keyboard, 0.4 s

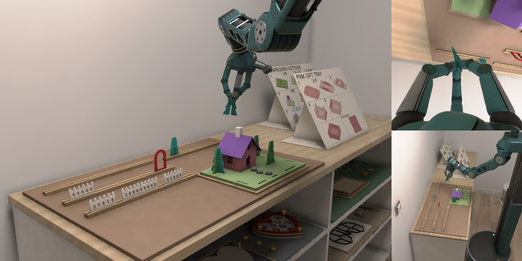R 121 186 1265, -20 97 17, -87 -9 -49, 0, tips 0 -7 150, 10 6 152, -6 4 150. Base. Camera 1193, 0 23 97, 100 1 0

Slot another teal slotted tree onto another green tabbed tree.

> d29 f9 s27 k5 e15 index -1 -1 -1
